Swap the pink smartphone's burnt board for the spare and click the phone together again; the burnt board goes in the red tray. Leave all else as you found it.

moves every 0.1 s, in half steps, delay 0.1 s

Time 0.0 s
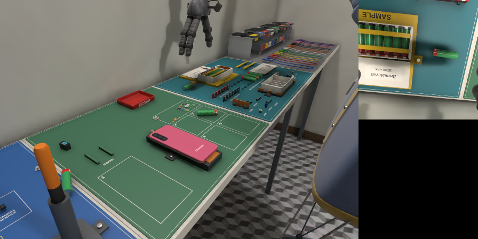C530 R519548488500600499441499419152t500408677i515590678m485590678e624438516

R500498497
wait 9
B499502499
B497506497
R501496496 B494513493
B490520490
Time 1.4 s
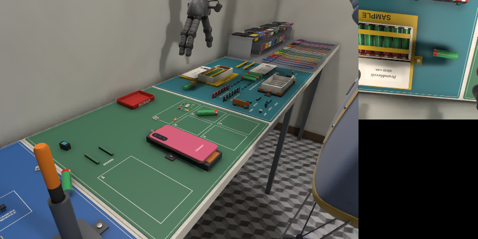C530 R519548487500600499441499420152t500408677i515590678m485590678e624438515

B487526486
B484532483
B481538480
B479543477
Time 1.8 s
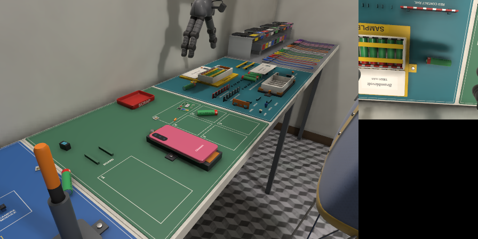C530 R522548480500600499437499422152t500408677i515590678m485590678e628438504

B477548475
B474553473
B472557470
B471561468
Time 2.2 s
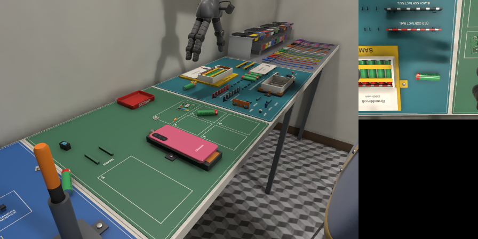C530 R527548466499600499432499427152t500408677i515590678m485590678e634438482

B470563467
B469565467
B469566466
B469567465
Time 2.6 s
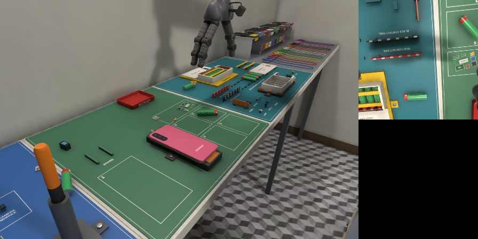C530 R532548447499600499425499434152t500408677i515590678m485590678e640438453

B468567465
B468566466
B469565467
B471563467
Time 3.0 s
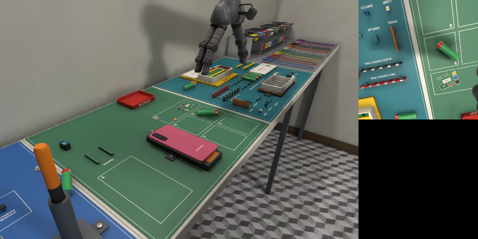C530 R535548427499600499419499442152t500408677i515590678m485590678e644438422

B472559469
B473556471
B475552473
B477548475
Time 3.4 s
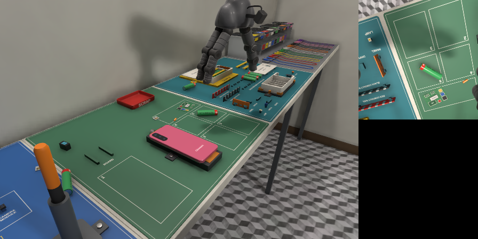C530 R536548409499600499414499449152t500408677i515590678m485590678e644438393

B479542478
B482537481
B485531483
B488525487
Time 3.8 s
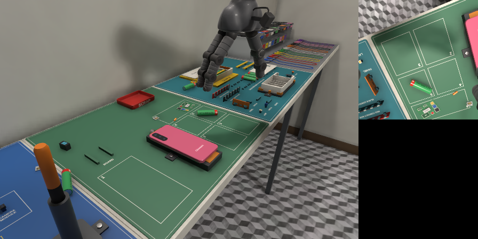C530 R535548395499600500411499455152t500408677i515590678m485590678e642438373

B491518491
B494512494
hold
hold
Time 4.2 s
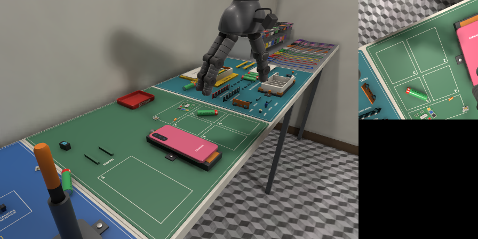C530 R535548389499600500409499458152t500408677i515590678m485590678e641438363

hold
hold
hold
hold
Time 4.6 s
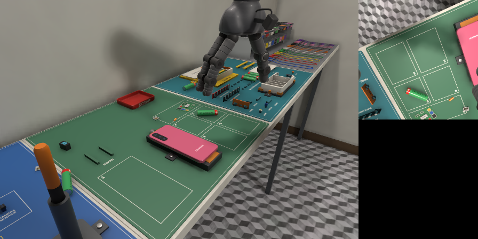C530 R535548389499600499409499458152t500408677i515590678m485590678e641438363

hold
hold
R498498496t500507500i500493500m500493500
R496498492501498498500t500512500i500488500m500488500
R493496486501496498500t500511500i500489500m500489500
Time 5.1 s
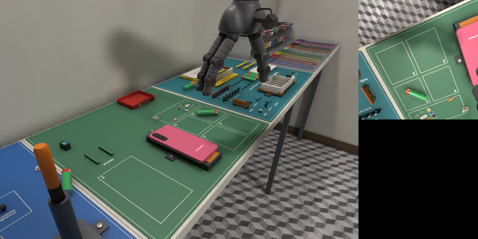C530 R535548389499600499409499458152t500410677i515588678m485588678e641438363

R489496483501494498500t500509499i500490499m500490499
R487498478500492500500t500507499i500490499m500490499
R485498474500490500500t500506500i500489500m500489500
R482498469500488500500t500506500i500488500m500488500
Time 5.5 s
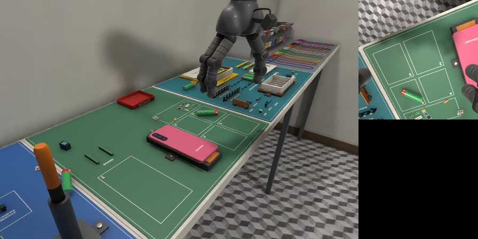C530 R533548386500600500411500454126t500424677i515572678m485572678e639437362

R477498462500486500500t500507500i500488500m500488500
R472500458500484500500t500508500i500488500m500488500e480494496
R472500456500484500500t500508500i500495500m500495500e477494496
R472504456500484500500t500509500i500495500m500495500e477496499
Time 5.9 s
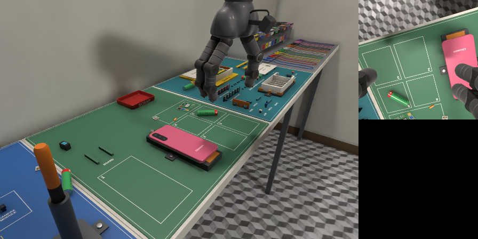C530 R528548379500600500416500446103t500432677i515558678m485558678e635435362

R472508456500482500500t500509500
R471512454499482502500t500501500i500499500m500499500
R472514453499482502500t500508500i500491500m500491500
R473518454500482500500t500501500i500499500m500499500
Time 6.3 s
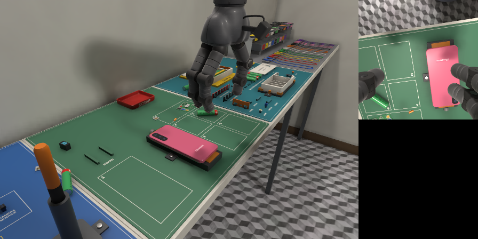C530 R522550370500600500424500435090t500441677i515554678m485554678e629434361

R474520457500484500500t500504500e469502503
R475524461500486500500
R479526466500486500500
R482526472499488502500
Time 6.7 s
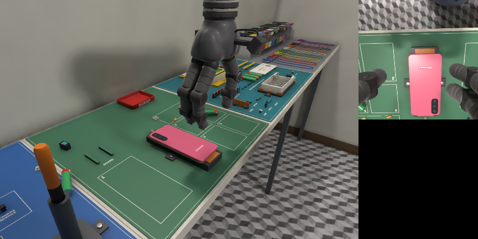C530 R517555361500600501432501427084t500445677i515552678m485552678e623434361

R485522477499492502500
R490518481500494500500
R492516485500494500500
R493512489
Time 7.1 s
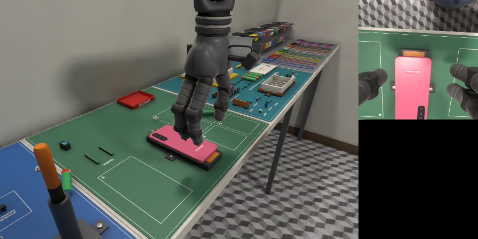C530 R514560357500600500437500422084t500446677i515553678m485553678e618436363

R498510493
R498506496
R498502499
hold
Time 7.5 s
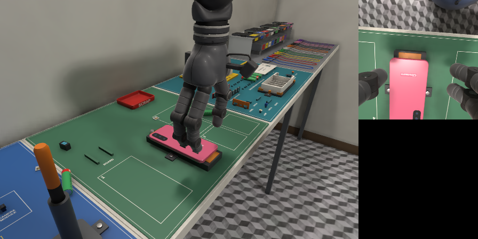C530 R513563355500600500439500421084t500446677i515553678m485553678e617438364

R500498497
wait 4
R498496496
hold
R498496496
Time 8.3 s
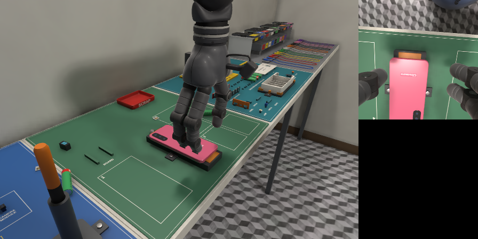C530 R513563355500600500439500421084t500446677i515553678m485553678e617438364

hold
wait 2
R500502506
R500510516e500506506
R499520523500502500500e497512510
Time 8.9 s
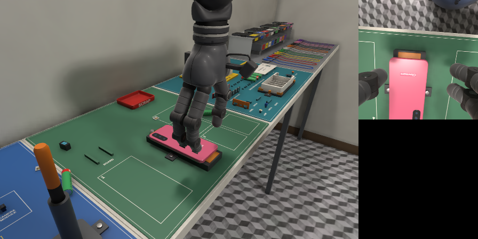C530 R513563356500600500439500421084t500446677i515553678m485553678e617438364

R501530524e496520517
R501542517e492526522
R500548506
R500544497
